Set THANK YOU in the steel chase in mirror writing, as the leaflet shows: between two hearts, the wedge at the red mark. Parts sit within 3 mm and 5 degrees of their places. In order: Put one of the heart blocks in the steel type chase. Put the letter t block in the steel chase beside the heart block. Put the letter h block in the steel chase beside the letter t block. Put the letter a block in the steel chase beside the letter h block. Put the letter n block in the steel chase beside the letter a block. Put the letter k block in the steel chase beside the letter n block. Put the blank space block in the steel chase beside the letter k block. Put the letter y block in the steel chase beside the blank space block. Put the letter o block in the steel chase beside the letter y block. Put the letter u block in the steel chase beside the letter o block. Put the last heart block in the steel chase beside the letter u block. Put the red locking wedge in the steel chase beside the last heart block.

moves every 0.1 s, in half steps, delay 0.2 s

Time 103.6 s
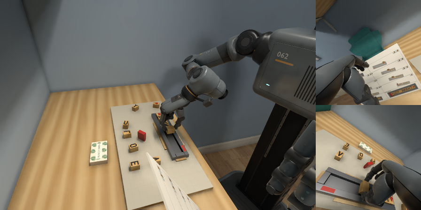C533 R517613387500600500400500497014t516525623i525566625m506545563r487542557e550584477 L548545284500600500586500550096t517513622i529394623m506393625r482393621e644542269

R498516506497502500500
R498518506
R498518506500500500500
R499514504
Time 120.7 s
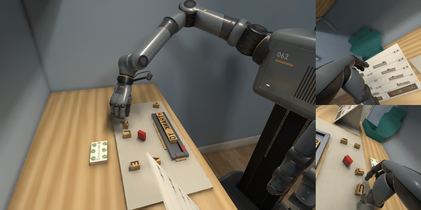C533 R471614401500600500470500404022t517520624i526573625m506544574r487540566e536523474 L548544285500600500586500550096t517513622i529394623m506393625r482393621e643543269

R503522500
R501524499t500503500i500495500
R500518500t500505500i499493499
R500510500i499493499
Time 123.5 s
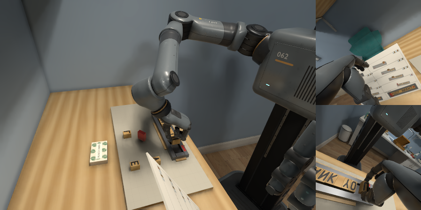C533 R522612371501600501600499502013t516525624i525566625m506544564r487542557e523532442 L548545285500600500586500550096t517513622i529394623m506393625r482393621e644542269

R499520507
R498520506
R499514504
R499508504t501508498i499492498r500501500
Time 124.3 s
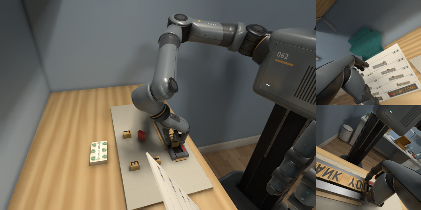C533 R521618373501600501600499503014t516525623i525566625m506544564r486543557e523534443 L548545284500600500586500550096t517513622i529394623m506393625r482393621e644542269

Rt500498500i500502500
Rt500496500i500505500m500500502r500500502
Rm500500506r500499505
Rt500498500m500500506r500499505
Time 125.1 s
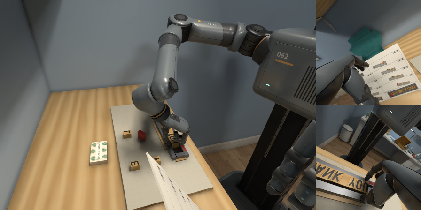C533 R521618373501600501600499503022t516520623i526573625m506544571r487541563e523534443 L548545284500600500586500550096t517513622i529394623m506393625r482393621e644542269

R482482572500514500500e517474563
R477490586500516500500e523480574
R476496594500518500500e529486579
R475500598500518500500e531488573
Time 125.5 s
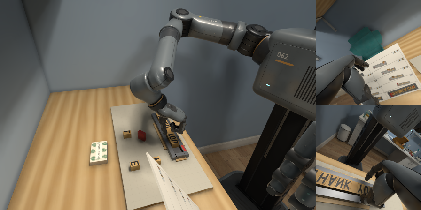C533 R519613383500600501600500496022t517520623i526573625m506544574r487540566e525530453 L548545284500600500586500550096t517513622i529394623m506393625r482393621e644542269

R475502598500518500500
R475500595503518500500
R473500597503518500500
R475500598500518500500
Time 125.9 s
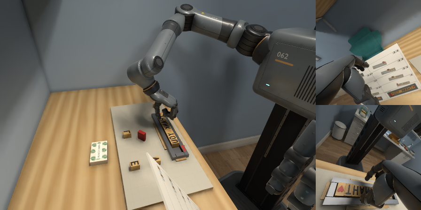C533 R513613405500600500598500483022t517520623i526573625m506544574r487540567e532527470 L548545285500600500587500550096t517513622i529394623m506393625r482393621e644542269

R475500595500518500500
R477500589501518501500
R480500581501516501500
R485504559500512500500
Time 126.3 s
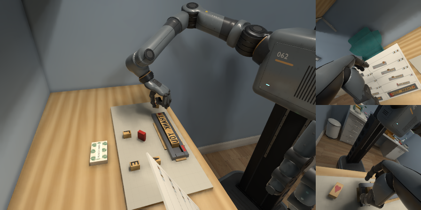C533 R508613426500600500595500469022t517520623i526573625m506544574r487540567e541526482 L548545285500600500586500550096t517513622i529394623m506393625r482393621e644542269

R491508537501506499500
R493506517
hold
hold
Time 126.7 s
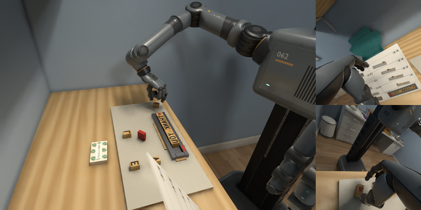C533 R504614440500600500592500460022t517520623i526573625m506544574r487540567e545525486 L548544285500600500586500550096t517513622i529394623m506393625r482393621e644542269

hold
hold
hold
R501500499
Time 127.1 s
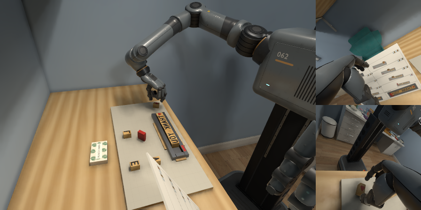C533 R504614440500600501592500460022t517520623i526573625m506544574r487540567e545525486 L548544285500600500586500550096t517513622i529394623m506393625r482393621e644542269

hold
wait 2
R501508499499502501500
R501518499
R501522499
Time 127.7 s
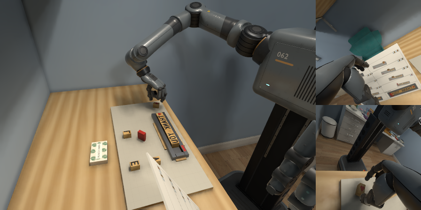C533 R504614440500600501592500460022t517520623i526573625m506544574r487540567e545525486 L548545285500600500586500550096t517513622i529394623m506393625r482393621e644542269

R500522500t500503500i500497500
R500518500t500505500i500495500e493502493
R501510501i500495500e494500495
R501502499t500504500i500495500e497500497
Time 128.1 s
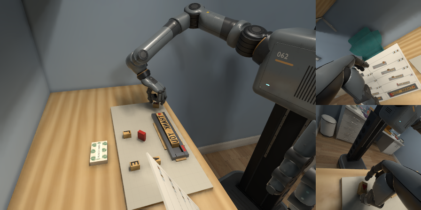C533 R504618440500600500591500459021t517521623i526572625m506544574r487540567e544527486 L548545285500600500586500550096t517513622i529394623m506393625r482393621e644542269

R503500497500502500500t500504500i500497500e500500500
R503488487500512500500t500502499i500497499e506492502
R507476471500524500500t501506499i500493498m500500498r500500498
R514464448500542500500t501509498i499490497m500500497r500500497
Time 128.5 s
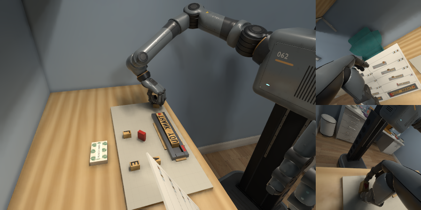C533 R504620440500600500591500459015t517524624i525567625m506544574r487540567e544526485 L548545285500600500586500550096t517513622i529394623m506393625r482393621e644542269

R521460428500562500500t501510498m500500497r500500497
R526470413499574501500t501511498i499490498m500500497r500500497
R528484408497582500500m500500497r500500497
R526494411497582500500t502510498i499490497m500500497r500500497
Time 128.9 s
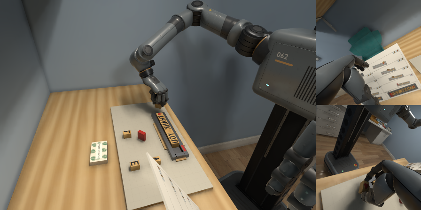C533 R507613429500600501574501433014t516525623i525566625m506544572r487540564e548523488 L548545285500600500586500550096t517513622i529394623m506393625r482393621e643542269

R523498416499578501500m500500497r500500497
R520500429499568501500
R516498445497554500500m500500497r500501497
R514500454497546500500
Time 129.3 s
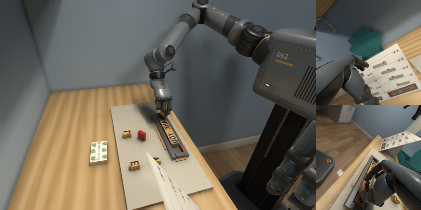C533 R512611409500600502522502402013t516526623i525566625m506544568r487540560e554522492 L548545285500600500586500550096t517513622i529394623m506393625r482393621e643542269

R513500458499544501500
R513500461499540501500t503510498m500501498r500501499
R512500462499538501500
R512500465499538501500
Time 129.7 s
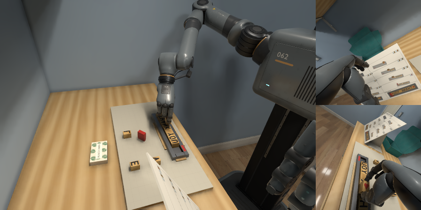C533 R515611399500600501483501401013t516526623i525566625m506544565r487541557e554523493 L548545285500600500586500550096t517513622i529394623m506393625r482393621e643542269

R511500467497538500500e479504484
R509502465497542500500e470492474
R510500461499548501500e459480456
R510500458499552501500e449468437
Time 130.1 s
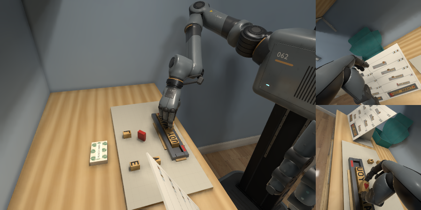C533 R518611391501600501456501410014t517526623i525566625m506545564r487542557e550524491 L548544285500600500586500550096t517513622i529394623m506393625r482393621e643542269

R510500455500558500500e441454410
R510500450500572500500e434450378
R511500445499580501500e437482372
R512500447500576500500e446512383
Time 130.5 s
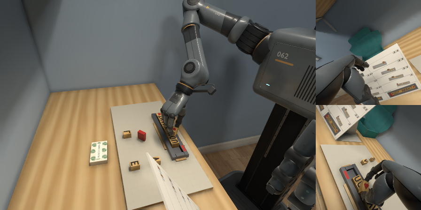C533 R520611382500600500424500434014t517526623i525566625m506545564r487542557e539517476 L548544285500600500586500550096t517513622i529394623m506393625r482393621e644542269

R513504458501566499500
R512510471500548500500
R507510483500530500500
R504506493
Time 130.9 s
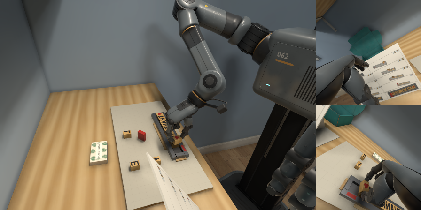C533 R522611371500600500401500485014t517526623i525566625m506545564r487542557e528516451 L548545284500600500586500550096t517513622i529394623m506393625r482393621e644542269

hold
hold
hold
R500506503
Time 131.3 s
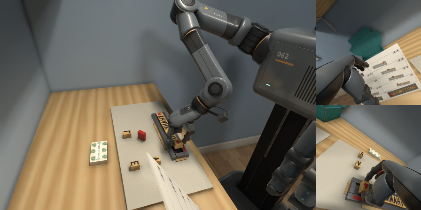C533 R523613368500600500400500498014t517526623i525566625m506545564r487542557e526518444 L548545284500600500586500550096t517513622i529394623m506393625r482393621e644542269

R499514504
R498520506
R498520506
R499514504
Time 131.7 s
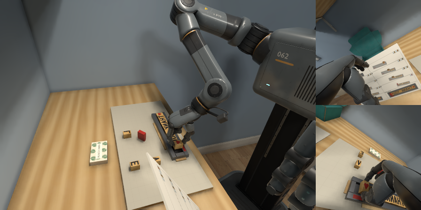C533 R523614369500600500400500498014t517526623i525566625m506545564r487542557e526519444 L548545284500600500586500550096t517513622i529394623m506393625r482393621e644542269

R499508504t501507498i499492498r500501500
Rt501503500i500497500r500501500
R500502503t500499500i500501500r500499500
R501502501t500499500i500501500r500499500
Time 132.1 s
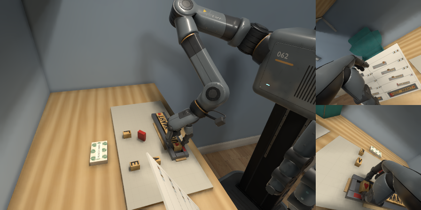C533 R522617370500600500400500498014t516525623i525566625m506545564r486542557e525521444 L548545284500600500586500550096t517513622i529394623m506393625r482393621e644542269

Rt500498500i500502500
Rt500498500i500502500
Rt500496500i500504500
Rm500500501r500500501
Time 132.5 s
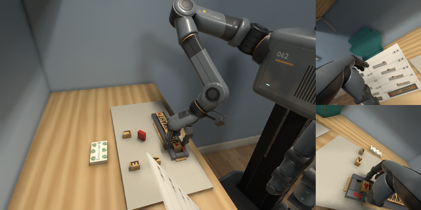C533 R522618370500600500400500498017t516524624i525568625m506545564r487542557e525521444 L548545285500600500586500550096t517513622i529394623m506393625r482393621e644542269

Rm500499505r500499505
R500498500m500498507r500499505
R500488500m500499508r500499506
R497476500500502500500m500500506r500499505
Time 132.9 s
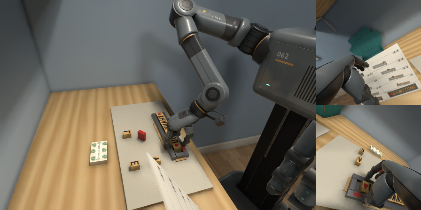C533 R523618370500600500400500498022t516520624i526572625m506545565r487541558e525521444 L548545285500600500586500550096t517513622i529394623m506393625r482393621e644542269

R483466507500512500500r500500504e509476508
R464462514500526500500m500500502
R434474527500550500500m500500501
R409492537500570500500r500500501
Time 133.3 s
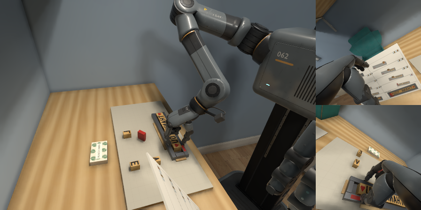C533 R521613371500600500400500501022t516520624i526572625m506544574r487540565e526518446 L548545285500600500586500550096t517513622i529394623m506393625r482393621e644542269

R399500542500580500500e496506483
R400500540500578500500e496506475
R424498529501560501500
R452500519501540501500
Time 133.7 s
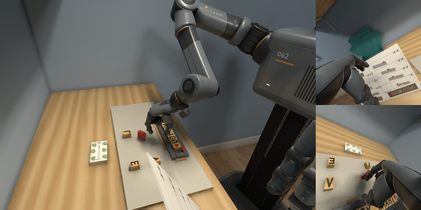C533 R503610378500600499412500548022t516520624i526572625m506544575r487540567e527517446 L548545285500600500586500550096t517513622i529394623m506393625r482393621e644542269

R478502510501520501500
R493500505
hold
hold
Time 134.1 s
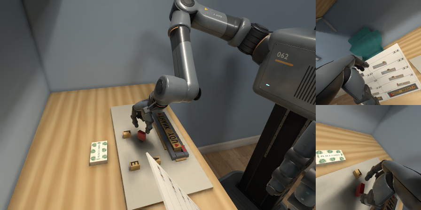C533 R491610383500600500433500574022t516520624i526572625m506544575r487540567e526519442 L548545284500600500586500550096t517513622i529394623m506393625r482393621e643542269

R501510499
R501522501
R501526501
R500526500t501503500i500496500
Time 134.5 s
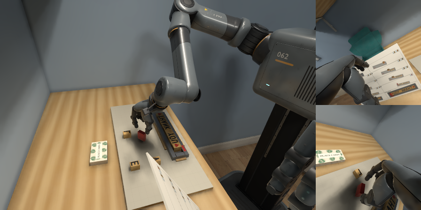C533 R491612383499600500433500574022t516520624i526572625m506544575r487540567e525520442 L548545285500600500586500550096t517513622i529394623m506393625r482393621e643542269

R500520500t501505500i500494500
R501512501i499494500
Rt500504500i499494500
R503500500500498500500t500501500i500498499
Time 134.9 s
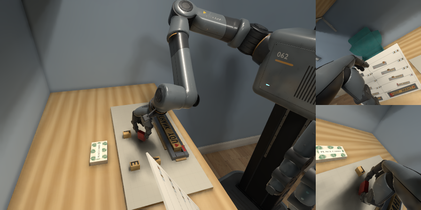C533 R491617383499600500433500574016t517523624i525568625m506544575r487540567e525522441 L548545284500600500586500550096t517513622i529394623m506393625r482393621e643542269

R511490494500490500500t500504499i499495498m500500499r500500499
R525478487500480500500t501509498i499491497m500500497r500500497
R545464476500466500500t501511497i499490497
R566458465500452500500t501510498m500500497r500500497e511466515
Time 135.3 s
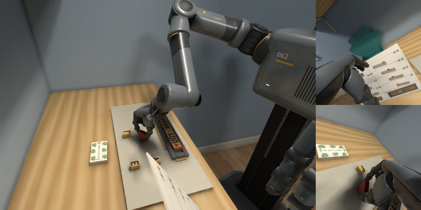C533 R493615382499600500429500570015t517524624i525566625m506544574r487540566e525522441 L548545285500600500586500550096t517513622i529394623m506393625r482393621e643542269

R581470460500442500500i499490497m500500497r500500497e509474511
R587484456500436500500m500500497r500500497e506482505
R584494457500438500500m500500497r500500497e503490500
R574500461499444499500e503492497
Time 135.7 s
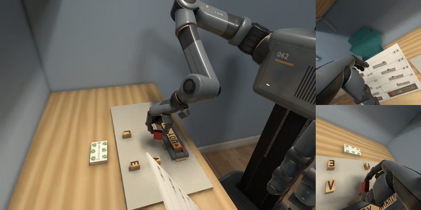C533 R508608374499600500408499538013t516525623i525565625m506544570r487541562e527517444 L548545285500600500586500550096t517513622i529394623m506393625r482393621e643542269

R555504471500458497500t502510498m500500497r500501497e500498497
R536504481500472497500
R518502492499488499500t503510498m500500497r500501498
hold
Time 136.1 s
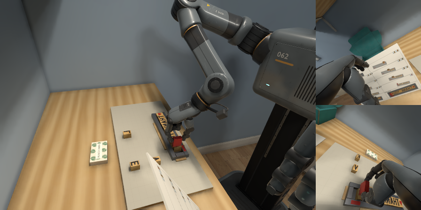C533 R522608367500600500400500501013t516525623i525565624m506544566r487541559e527515443 L548544284500600500586500550096t517513622i529394623m506393625r482393621e644542269

R500500500500500500500
Rm500501499r500501499
R500502500
R497510500500498497500
R497518500
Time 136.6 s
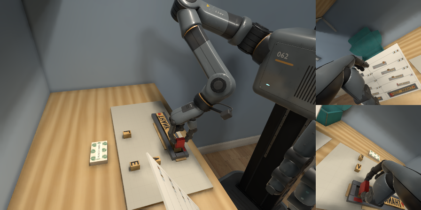C533 R524608366500600500400500498014t517525623i525565624m506544564r487542557e527515443 L548545285500600500586500550096t517513622i529394623m506393625r482393621e644542269

R497522500
R499524499
R501522499
R503516500t501508498i499492498
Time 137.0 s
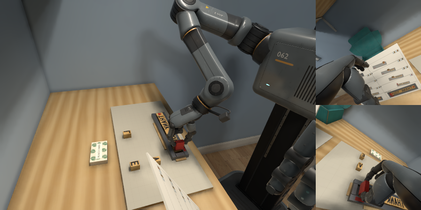C533 R523612366501600500400501497014t517525623i525565624m506545563r486543556e526517442 L548545285500600500586500550096t517513622i529394623m506393625r482393621e644542269

R501510501t501503500i500497500
R499504501t500499500i500501500
Rt500498500i500501500
R500500500t500498500i500502500
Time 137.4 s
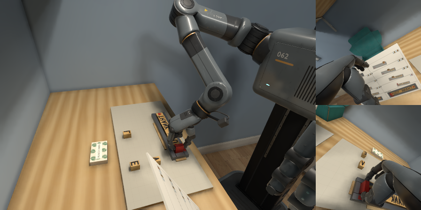C533 R523616366501600500400501497014t517525623i525566625m506545563r486543556e525520441 L548545284500600500586500550096t517513622i529394623m506393625r482393621e644542269

Rt500498500i500502500
Rt500497500i500503500
Rt500498500i500503500m500499504r500499503
R500496500i500503500m500499507r500498506
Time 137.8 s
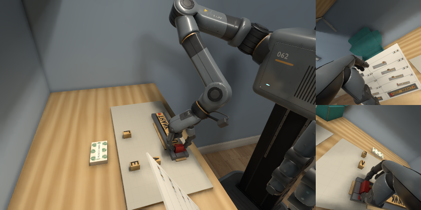C533 R523616366501600500400501497018t516522623i525568625m506545563r486543556e525520441 L548545284500600500586500550096t517513622i529394623m506393625r482393621e644542269

R503484497m500499507r500497507
R505468491t500498500i500503500m500500506r500499506e507478498
R508444485t501493500i501507500m500500504r500500504e511464502
R513420479m500500503e516456503
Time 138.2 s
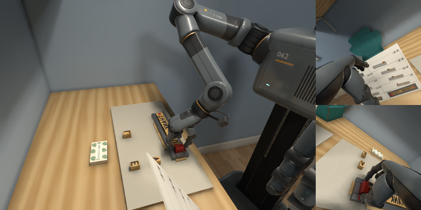C533 R523614366501600500400501497021t516520623i526572625m506543570r487540562e525519441 L548545285500600500586500550096t517513622i529394623m506393625r482393621e644542269

R516408476t500496500e519454503
R513410477500500503500r500500501e520456502
R510432482e514470499
R508456488e510478498
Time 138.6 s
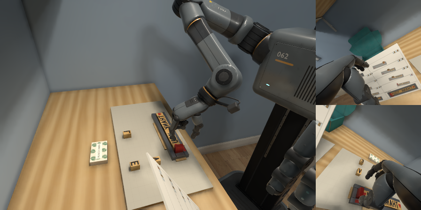C533 R526598361501600499400501497030t517514623i526578625m506543574r487540566e529510442 L548545284500600500586500550096t517513622i529394623m506393625r482393621e644542269

R502478494
hold
hold
hold
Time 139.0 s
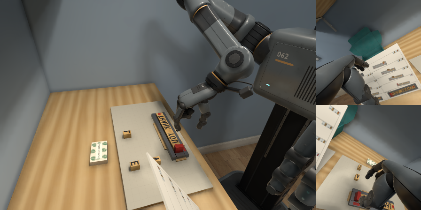C533 R528588359500600499400500497031t517514623i526579625m506543574r487540567e531505442 L548545284500600500586500550096t517513622i529394623m506393625r482393621e644542269

hold
hold
hold
hold
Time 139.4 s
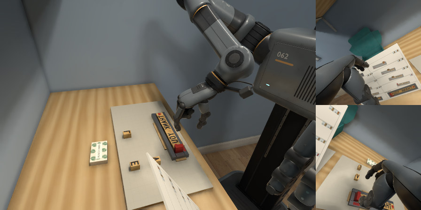C533 R527588359500600499400500497031t517514623i526579625m506543574r487540567e531505442 L548545285500600500586500550096t517513622i529394623m506393625r482393621e644542269

hold
hold
hold
hold
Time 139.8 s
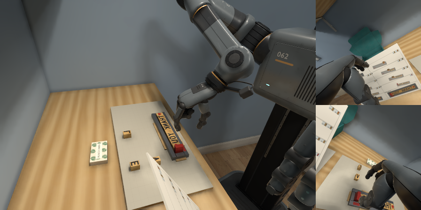C533 R527588359500600499400500497031t517514623i526579625m506543574r487540567e531505442 L548545285500600500586500550096t517513622i529394623m506393625r482393621e644542269

done
